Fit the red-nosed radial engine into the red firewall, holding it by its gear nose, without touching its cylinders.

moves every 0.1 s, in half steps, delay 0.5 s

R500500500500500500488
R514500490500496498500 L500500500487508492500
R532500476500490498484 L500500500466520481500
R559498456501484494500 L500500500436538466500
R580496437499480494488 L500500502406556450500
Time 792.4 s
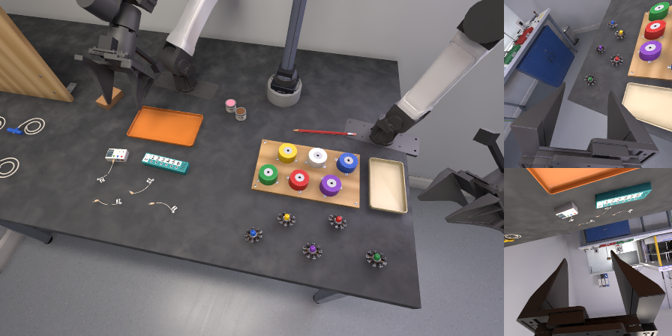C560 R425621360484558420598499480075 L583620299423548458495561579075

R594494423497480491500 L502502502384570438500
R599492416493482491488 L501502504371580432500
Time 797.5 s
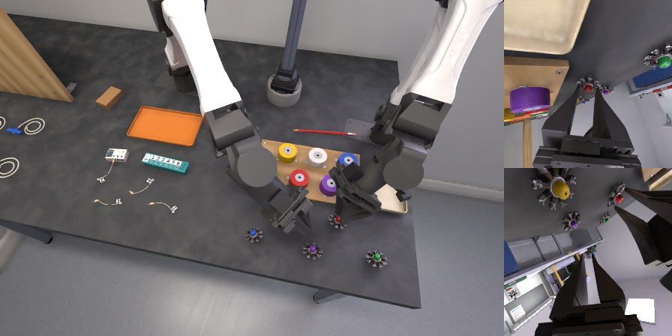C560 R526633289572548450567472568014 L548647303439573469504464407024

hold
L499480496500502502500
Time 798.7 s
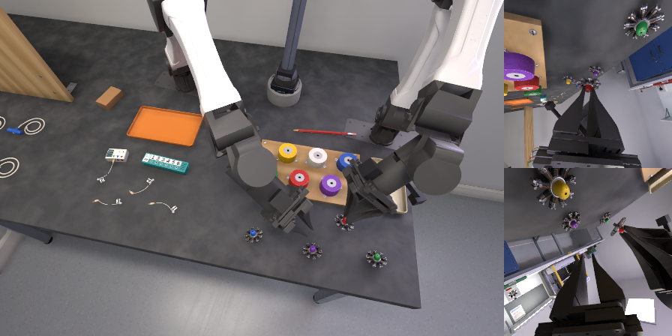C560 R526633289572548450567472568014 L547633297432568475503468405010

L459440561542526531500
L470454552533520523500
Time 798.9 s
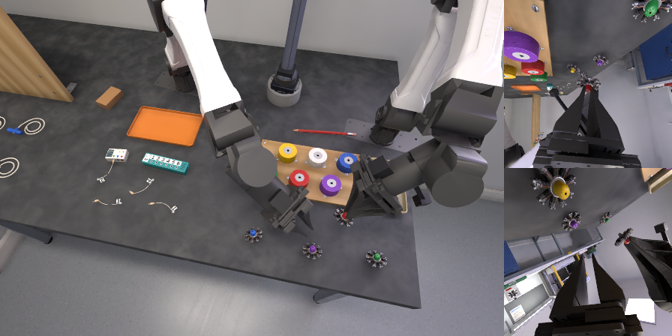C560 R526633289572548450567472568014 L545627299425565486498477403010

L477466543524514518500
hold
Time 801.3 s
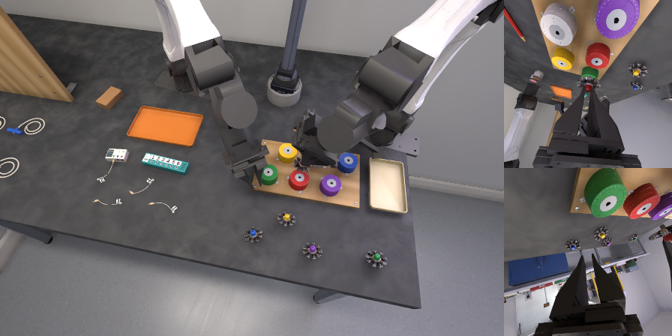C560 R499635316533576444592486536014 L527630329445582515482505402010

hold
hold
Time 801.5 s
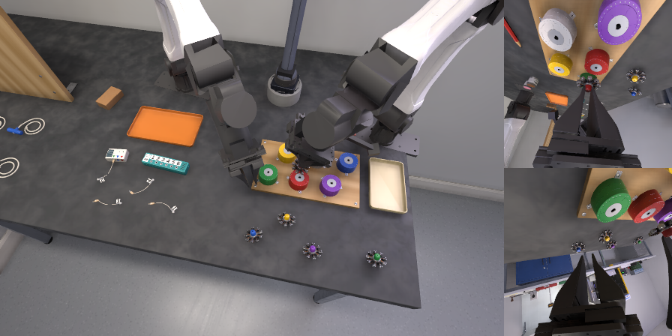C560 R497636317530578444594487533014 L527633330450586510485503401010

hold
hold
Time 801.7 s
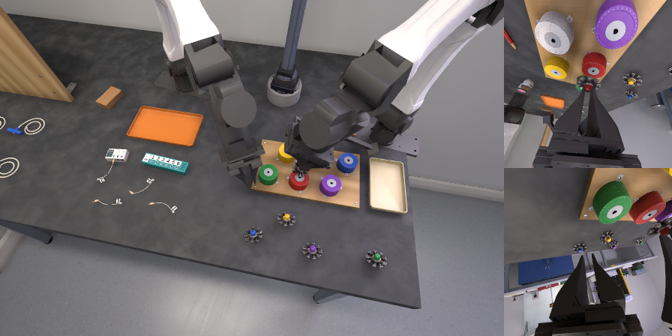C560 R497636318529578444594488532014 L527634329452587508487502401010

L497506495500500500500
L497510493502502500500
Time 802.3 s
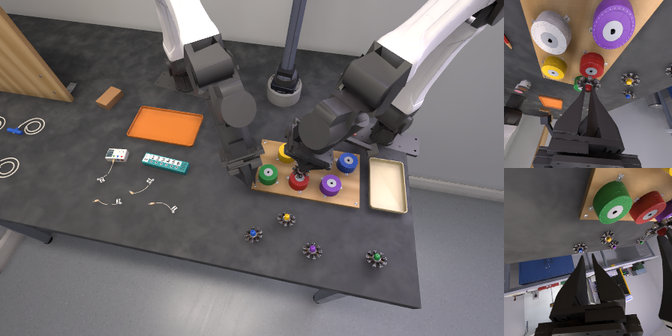C560 R497636318529578444594488532014 L527634328452588506488501401010

hold
L494510499
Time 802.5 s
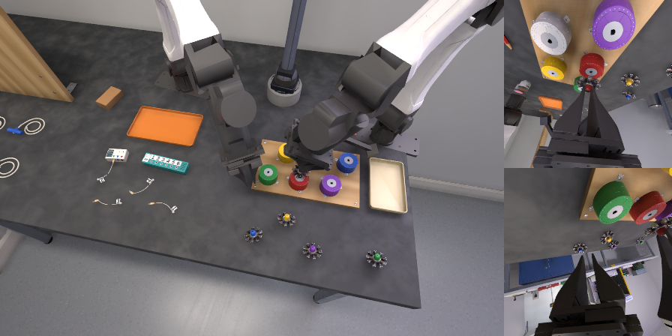C560 R497636318529578444594488532014 L527635328453588507489502401010

hold
hold
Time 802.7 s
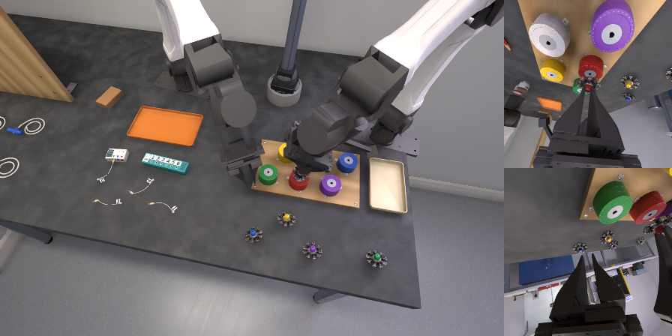C560 R497636318529578444594488532014 L527636327453588507489502401010

hold
L494500499
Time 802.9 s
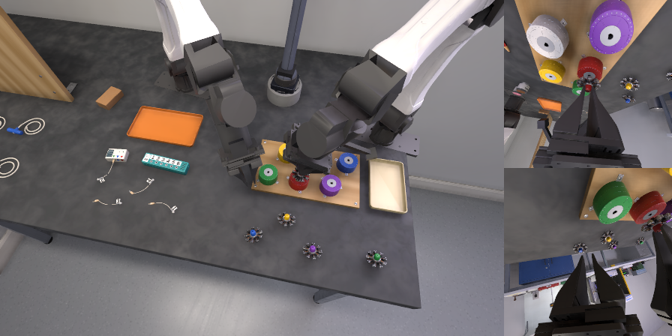C560 R497636318529578444594488532014 L528637327454588508488503401010

hold
hold
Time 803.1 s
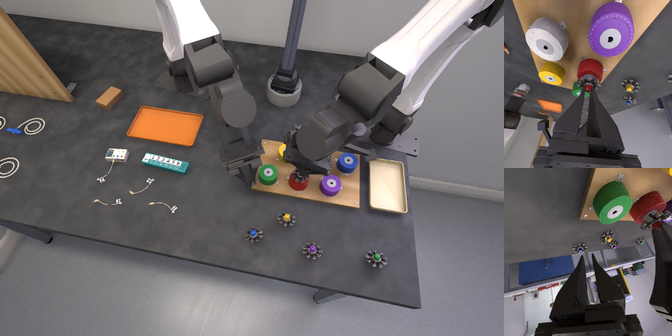C560 R497636318529578444594488532014 L528638327454588509487503401010

L494500501
L492502501500504502500
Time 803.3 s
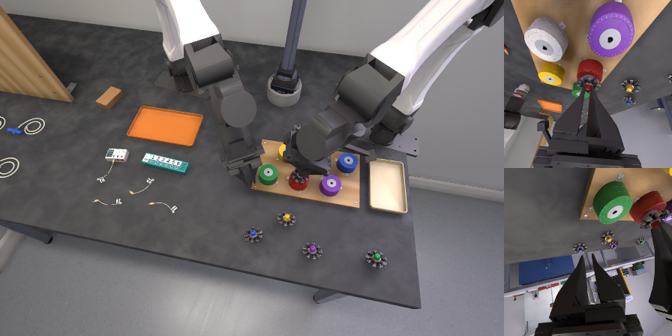C560 R497636318529578444594488532014 L527638327454588509487503401010

hold
L494502499
L494502499
L494502499
L496504497
L496506497
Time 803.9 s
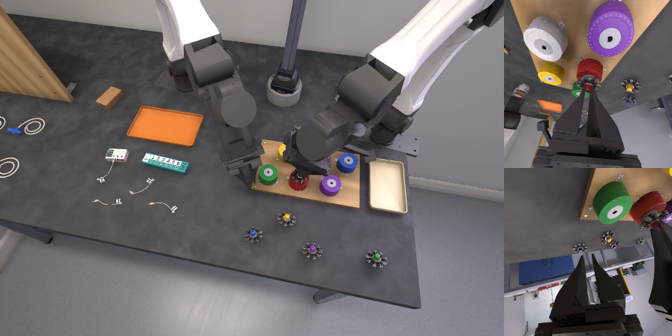C560 R497636318529578444594488532014 L527638327453588509487503401010

L496508497497502504500
L494512499497502506500
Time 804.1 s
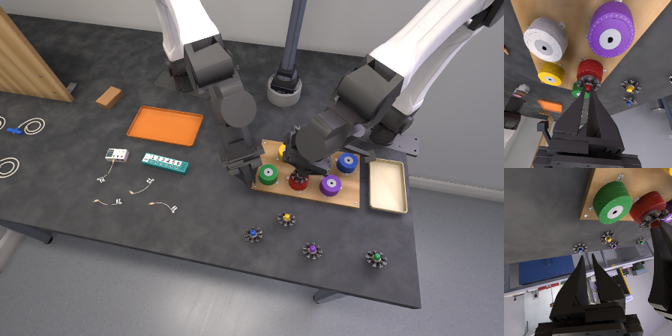C560 R497636318529578444594488532014 L527638328454588509487503401010

L496514499
L496518499
L494516499
hold
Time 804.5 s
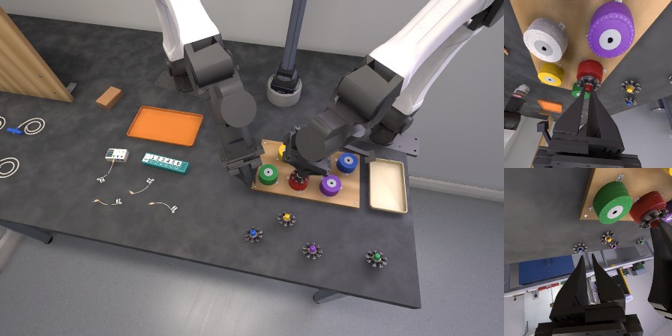C560 R497636318529578444594488532014 L527639327454588509487503401010

hold
hold
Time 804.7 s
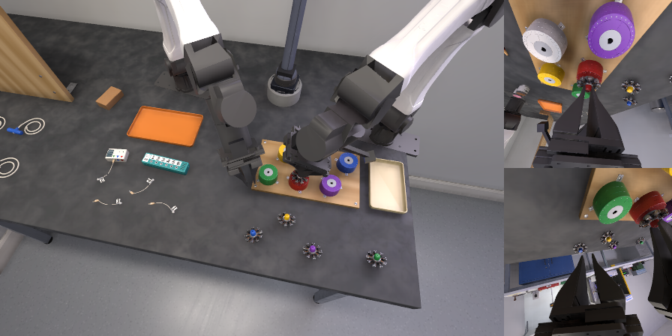C560 R497636318529578444594488532014 L527639328453588509487503401010

L494504497
L494500497
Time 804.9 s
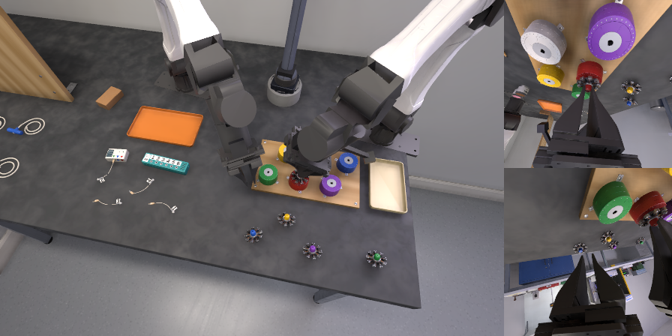C560 R497636318529578444594488532014 L527640328452588508487502401010

hold
L494498499
hold
L494500499
hold
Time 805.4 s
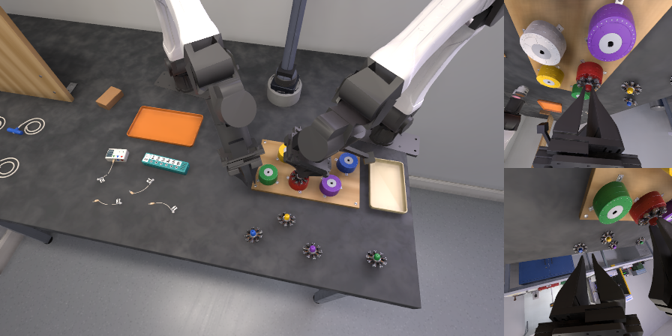C560 R497636318529578444594488532014 L527640328452587508487502401010

hold
L494500499500502502515
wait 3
L494490497
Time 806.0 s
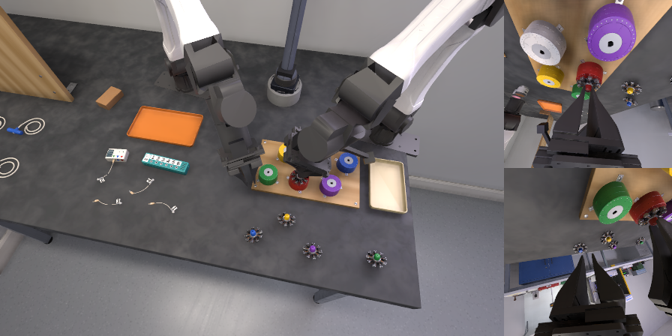C560 R497636318529578444594488532014 L527640328452587508487502401010

L496474497
L501446496500502502505
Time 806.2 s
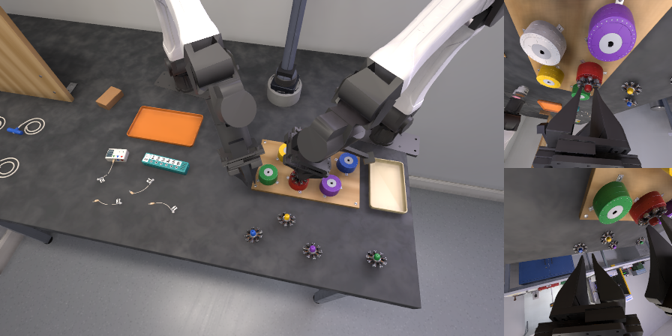C560 R497636318529578444594488532014 L527640328452588509487502401025

L512414500
L524400502502504498503
L535408507
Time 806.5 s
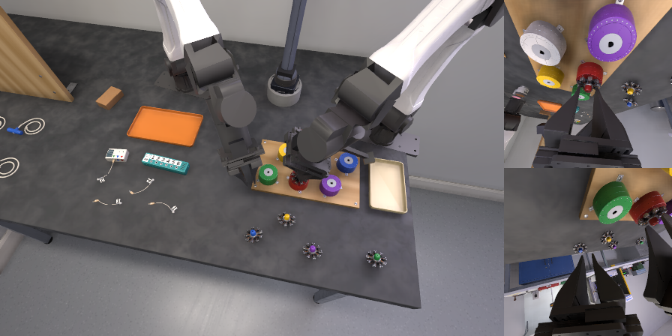C560 R497636318529578444594488532014 L527640328452588509487502401025

L540434514
L538460518
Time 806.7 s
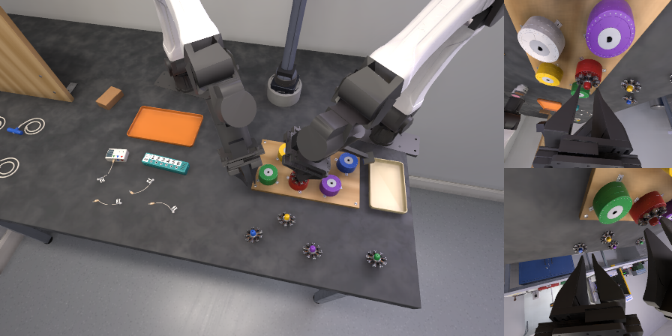C560 R497636318529578444594488532014 L526638327451587508487501401027

L532480519
hold
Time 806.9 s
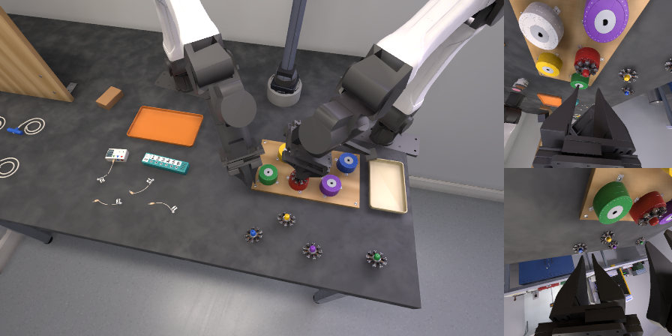C560 R497636318529578444594488532014 L526631325449586506487499401033

L512496512505502497503
L507496509
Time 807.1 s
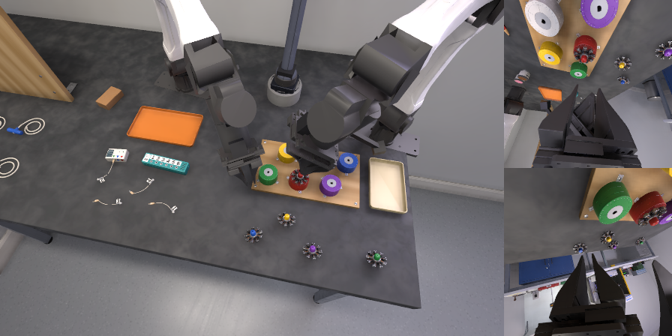C560 R497636318529578444594488532014 L527623324448586504487497401033

hold
hold
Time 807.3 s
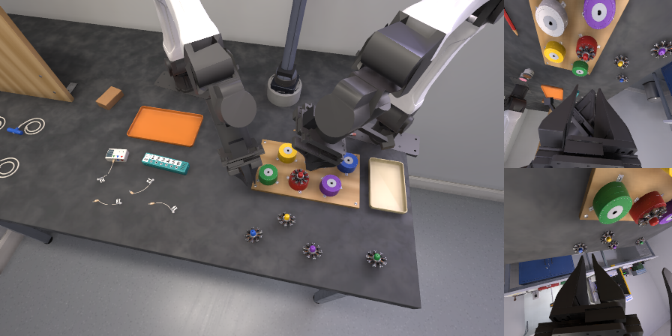C560 R497636318529578444594488532014 L529620324450586506487499401033

hold
hold
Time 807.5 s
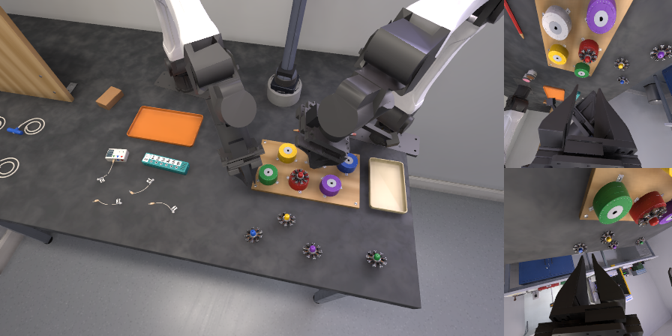C560 R497636318529578444594488532014 L531620325451587507487501401035

hold
hold
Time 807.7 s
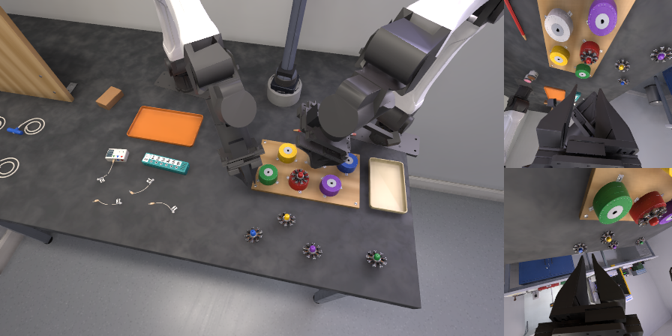C560 R497636318529578444594488532014 L531620326452587508486501401036

hold
hold
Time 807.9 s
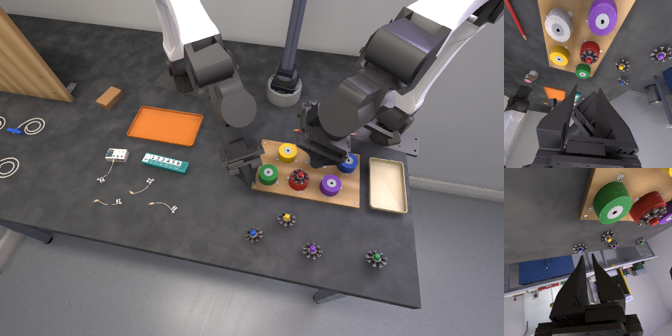C560 R497636318529578444594488532014 L531620326452587508486501401036

hold
hold
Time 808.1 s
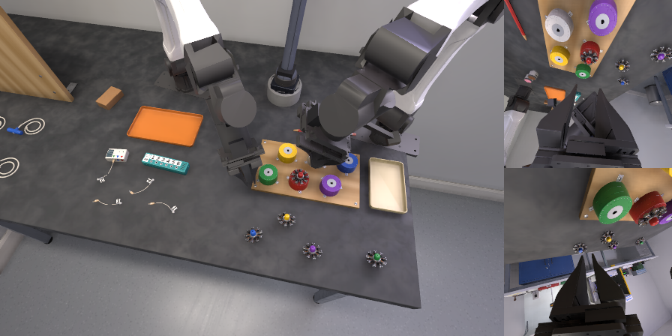C560 R497636318529578444594488532014 L531620326452587508486501401036

hold
hold
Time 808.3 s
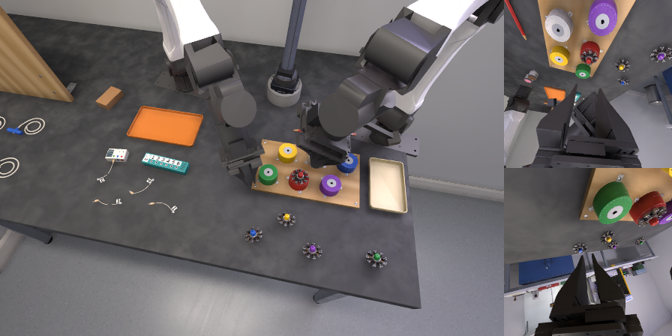C560 R497636318529578444594488532014 L531620326452587508486501401036

done
